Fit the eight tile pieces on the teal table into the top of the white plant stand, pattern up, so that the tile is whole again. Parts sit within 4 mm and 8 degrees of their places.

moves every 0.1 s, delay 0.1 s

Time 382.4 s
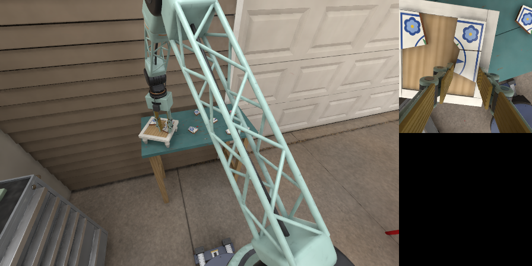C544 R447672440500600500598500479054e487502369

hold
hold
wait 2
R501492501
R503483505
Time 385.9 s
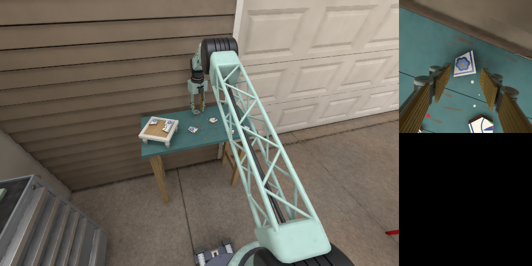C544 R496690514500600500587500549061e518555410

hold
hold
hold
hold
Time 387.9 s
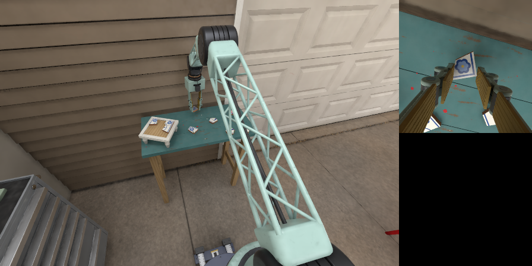C544 R490680509500600502593500536045e515543405

R465480468498534500500
R465484468498535500500
R464486468498535500500
R463488467498535500500
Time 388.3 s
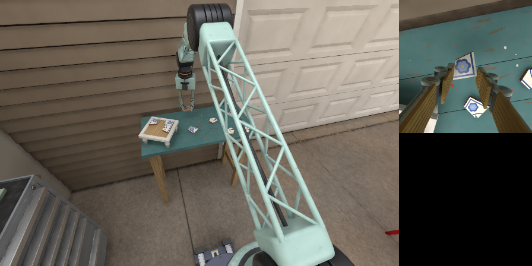C544 R476671495500600502599500489045e507529396

R464490466498535501500
R464491466498534501500
R463492466498534501500
R463494466499535500500
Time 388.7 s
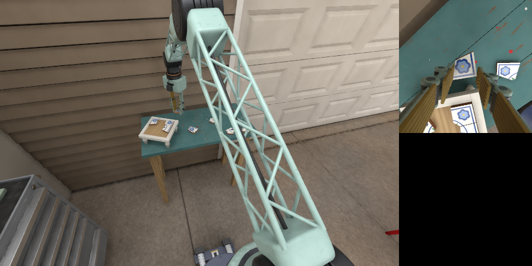C544 R461667481500600501581501441045e498519387

R463495466499535500500
R463496466499535501500
R463496466499535501500
R462499466499535501500
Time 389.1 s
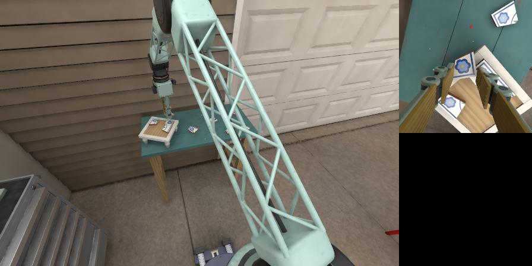C544 R445665466500600501541501409045e489513379

R462499466499535501500
R463500466499535501500
R464501467499534501500
R466503469499529500500
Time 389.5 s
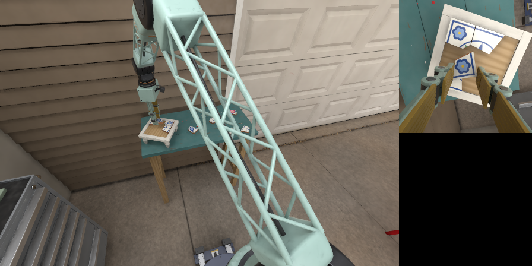C544 R430664452500600501490501401045e480509370

R471504472499523500500
R479504480499517501500
R486504488499511501500
R494505495
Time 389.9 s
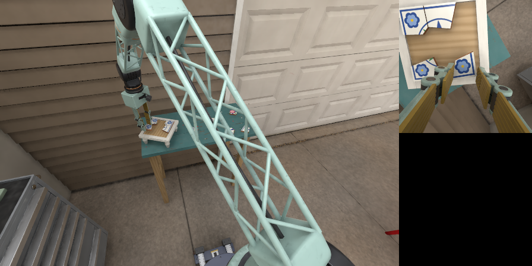C544 R418666440501600501455502411045e472508364

R498507498499501501500
R500506500
hold
hold
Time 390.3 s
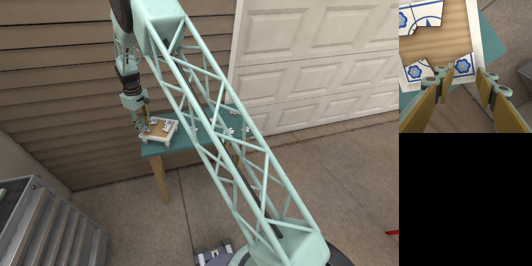C544 R416668438500600500451500413045e471510365

R500500500
hold
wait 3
R500501500
R501501500
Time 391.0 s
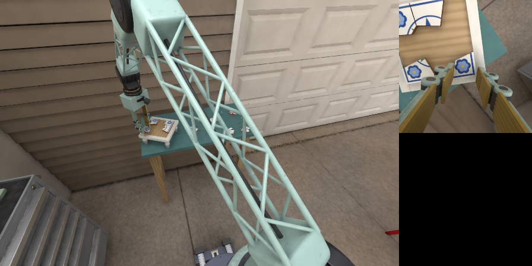C544 R416668439500600500451500413045e471510365

R501503500
R500503500
R500504500
R500504500
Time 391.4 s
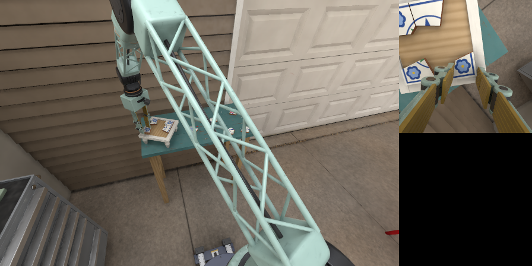C544 R416670439500600500451500413045e471510365

R500504500
R500505500
R500504500
R500504500
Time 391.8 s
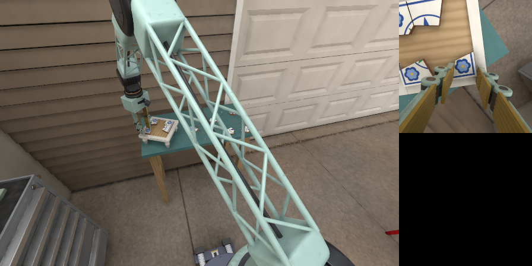C544 R416672439500600500451500413045e470511366

hold
hold
hold
R500500500500500500510
R500500500500500500505
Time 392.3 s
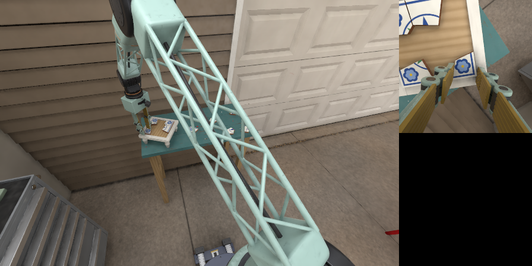C544 R416673439500600500451500413045e470512366

hold
hold
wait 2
R501492499
R504483498
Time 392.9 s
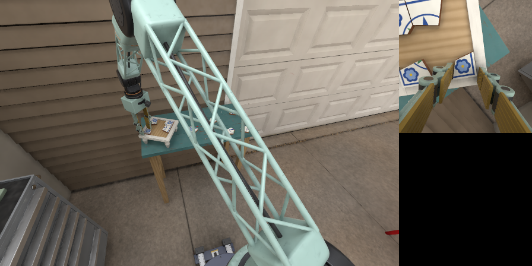C544 R416672439500600500451500413050e470512366

R518476496500496500500
R535476495500491500526
R550482498499484500500
R557489502499477500500
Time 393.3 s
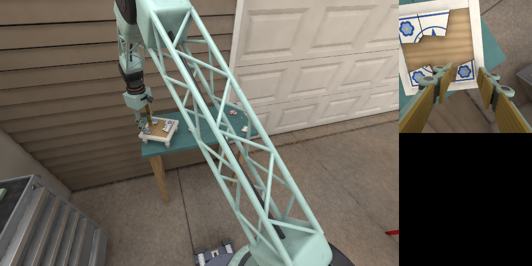C544 R424664437500600501457501410050e476503363

R559498508499471499500
R559500512499468499500
R558502515499467498500
R557505519499467498500
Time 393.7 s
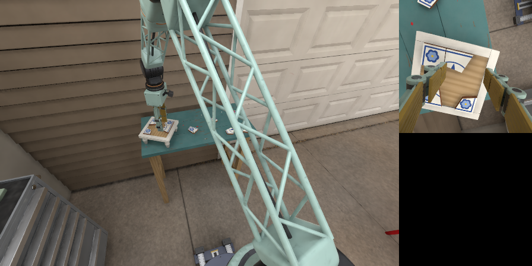C544 R448661440499600501496501400076e491496365

R555508522500467498500
R553512526500467499500
R549518528500467499500
R544525530500468499500
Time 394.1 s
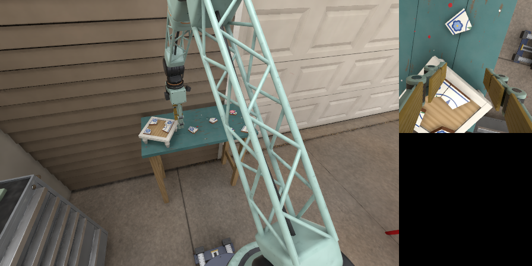C544 R471665450499600500544500410076e504497372

R533533527501472498500
R522536523502477499500
R510531514502484499500
R504522508502491499500
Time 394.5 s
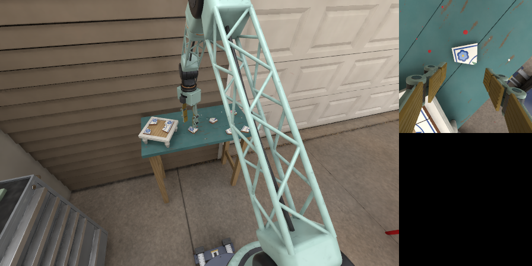C544 R485677461499600499577500436076e511508384

R499513502502496499500
R498509501
R499505500
R499503500
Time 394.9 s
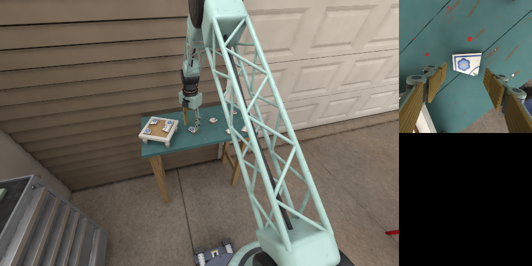C544 R486684463500600499582500443076e510512387

hold
R500501500
hold
hold
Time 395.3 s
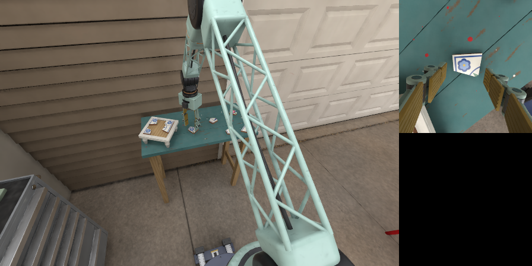C544 R486685463500600500582500443076e510513387

hold
R500505500
R500510499
R500516500
R500517500
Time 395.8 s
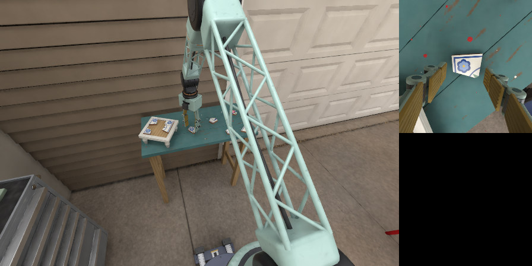C544 R486688463500600500582500443076e510514388

R500515500
R500510499
R500505500
hold
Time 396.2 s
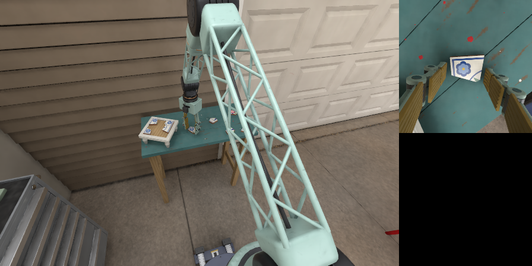C544 R486693463500600500582500443076e509518390

hold
R500500500500499500475
hold
R500500500500500500500
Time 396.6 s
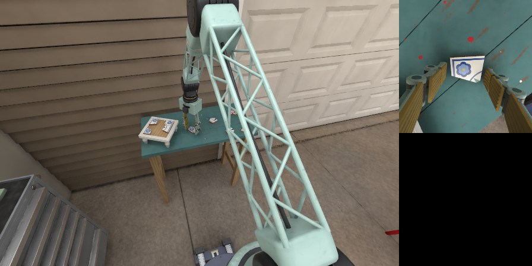C544 R486693463500600500582500443076e509518391

hold
hold
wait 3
R500497500
R500492500
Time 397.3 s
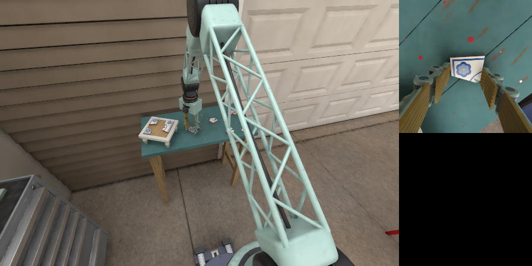C544 R486693463500600500582500443061e509518391

R500486500
R499481500
R499478499500495500500
R499476499499490500500
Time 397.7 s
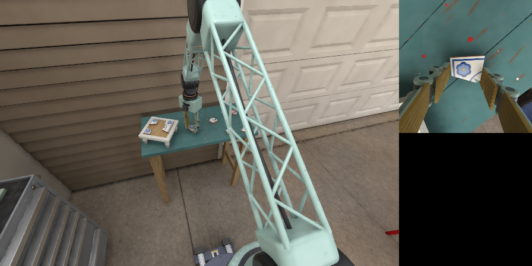C544 R486688463500600500582501443061e510515388

R499477499499481499500
R497477499499473499500
R495477497500467500500
R494478496500465500500
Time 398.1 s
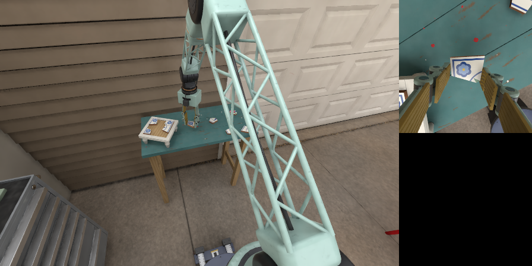C544 R485678462500600500594500467061e510509384

R492480495499463500500
R489482493499463500500
R485486491499463500500
R483488489500463500500
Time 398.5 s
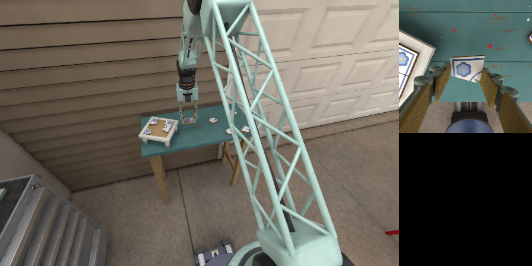C544 R482670460500600500598500521061e509503380

R482491489500463500500
R482493488500463500500
R481495488499462500500
R480496487499463500500
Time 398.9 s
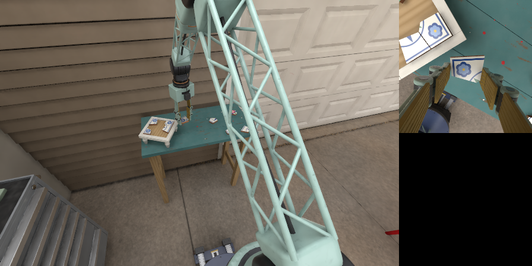C544 R475666455500600500572500569061e505499375

R480497487499463500500
R480498487500463500500
R480498488500463501500
R481499488499463501500
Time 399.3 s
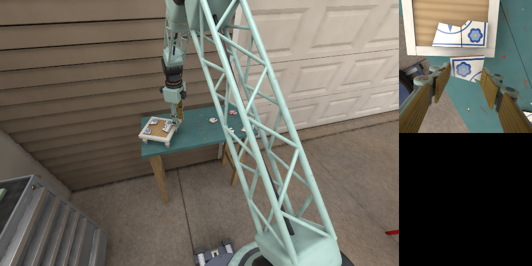C544 R466664450501600500525500597061e500498372

R481500487499463501500
R480501487500463500500
R480500487500463500500
R480501487500463501500
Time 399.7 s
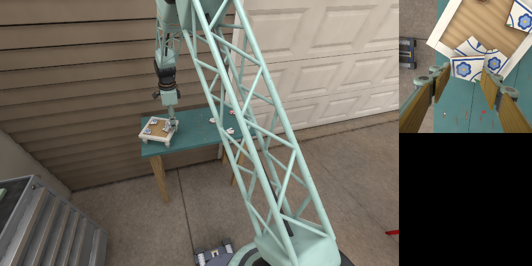C544 R458664444500600500470500595061e495497369

R481502488499463501500
R481502488499464501500
R482502489500468500500
R485503490500474500500
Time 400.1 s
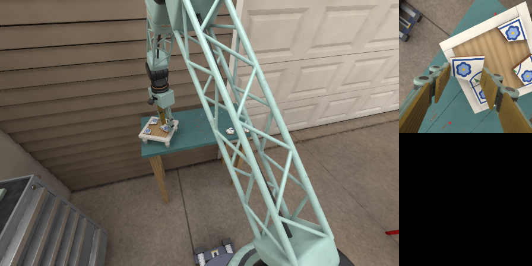C544 R450665439500600500424500565061e490497366

R489504493500482501500
R494505496500489501500
R498505498500495501500
R499505499
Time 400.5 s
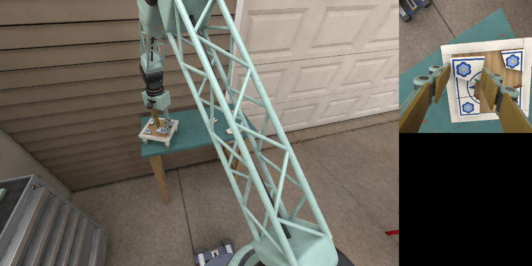C544 R445667436500600500409500541061e487497365

R500505500
R500503500500500500500
hold
R500499500500499500500
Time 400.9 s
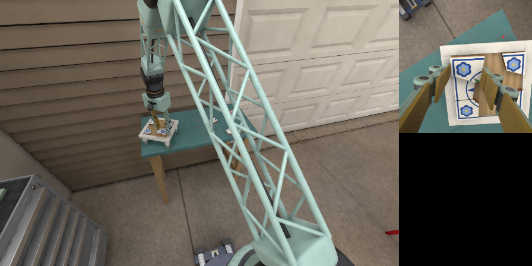C544 R445669435500600500408500539061e487498365

hold
hold
R500500500
R500501500
R500502501
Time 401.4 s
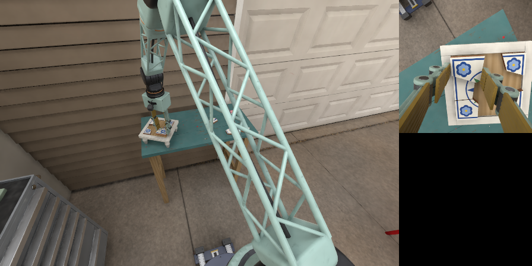C544 R445669435500600500408500539061e487498365

R501503501
R501503500
R500504500
R500504500
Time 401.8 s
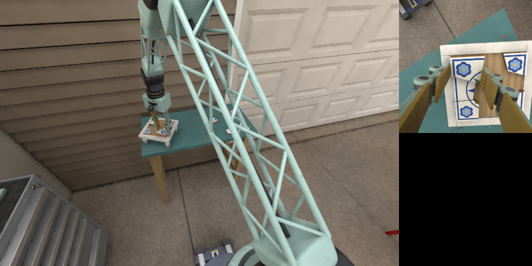C544 R445670436500600500408500539061e487499366

R500505500
R500504499
R500504500
R500504500
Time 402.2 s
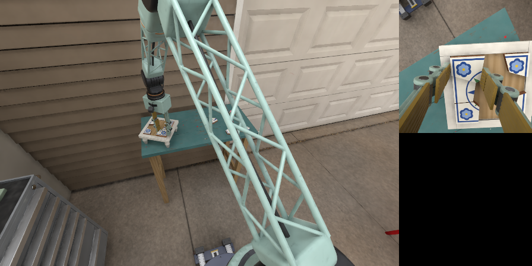C544 R445672436500600500408500539061e486500367

hold
hold
hold
R500501500500500500510
R500501500500500500505
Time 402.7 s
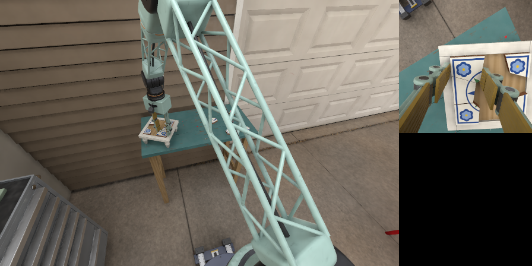C544 R445673436500600500408500539061e486501367

hold
hold
hold
hold
R501492501
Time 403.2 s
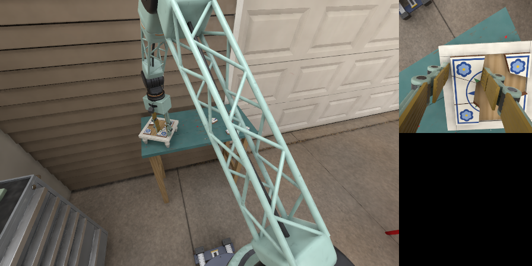C544 R445673436500600500408500539066e486501367

R504484503500501500500
R518481512500505500500
R533485522500510500507
R544492530499517500500
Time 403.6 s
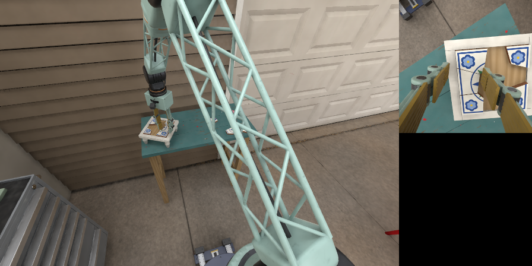C544 R450667439500600500410500543066e489498366

R548498533500525500500
R549505534500531500500
R550506534500534500500
R550507534501535499500
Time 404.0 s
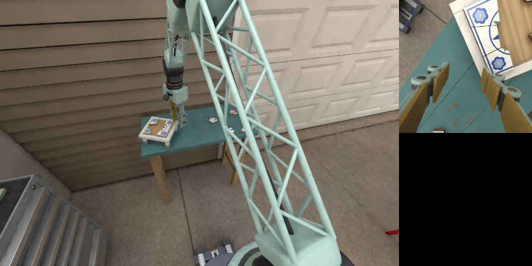C544 R470666453499600499433500574066e501500374

R550509533501535499500
R549509533501535499500
R549509533501535499500
R549511533501534498500
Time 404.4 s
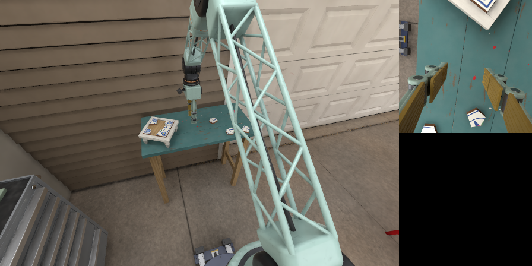C544 R490670468499600499479501598073e514505383

R548512533501534498500
R548513533501535499500
R548514532502534499500
R544516530502530499500
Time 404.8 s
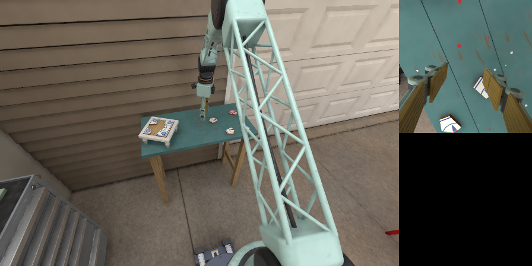C544 R511675482499600498530502595073e526514392

R537517526502524499500
R526516518502516499500
R515514510502510498500
R505511504502505498500
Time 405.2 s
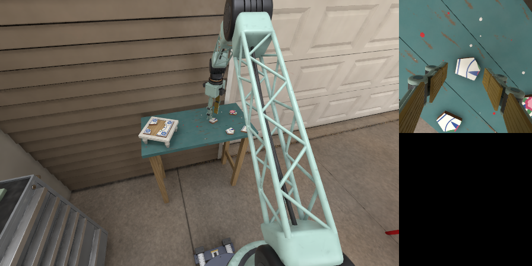C544 R525682492499600499560502580073e536525400

R500508501
R499504499
R499503499
R499502500
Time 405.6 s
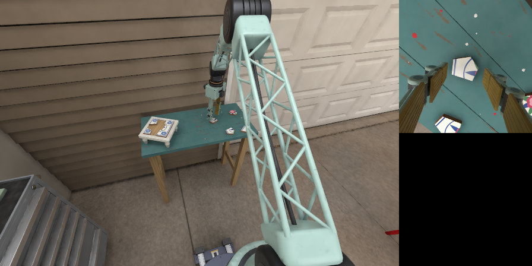C544 R526684492500600500561500579073e536526400

hold
hold
hold
R500505500
R500510500
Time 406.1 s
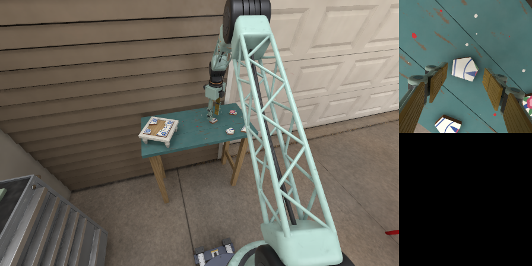C544 R525685492500600500561500580073e535526400

R500516500
R500517500
R500514500
R500510500
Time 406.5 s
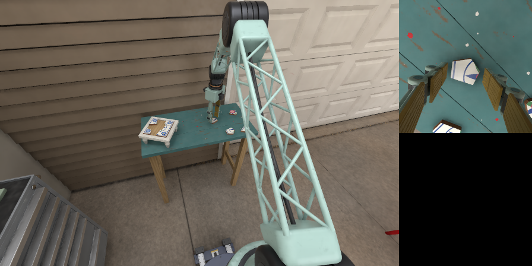C544 R525690492500600500561500580073e535530402

R500505500
hold
hold
R500500500500500500475
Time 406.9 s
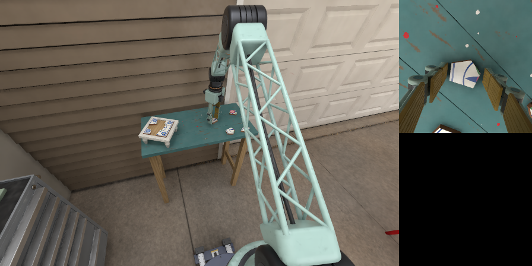C544 R525693492500600500561500580073e535531403

hold
hold
hold
hold
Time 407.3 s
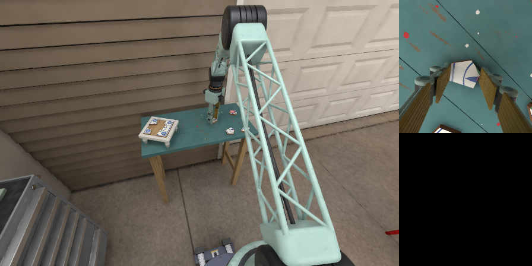C544 R525693492500600500561500580058e535531403

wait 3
R499492499
R495482497
R484471491500499500500
R472466485500498500500
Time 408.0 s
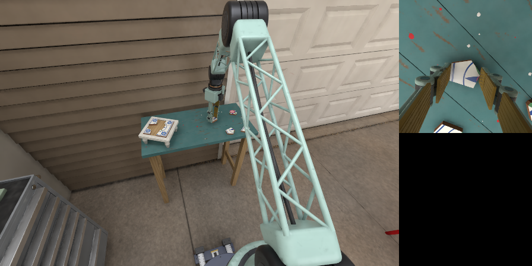C544 R524688491500600501561499580058e535529402

R461466478499496500500
R455470475498494500500
R451476473498493500500
R449480472498493500500
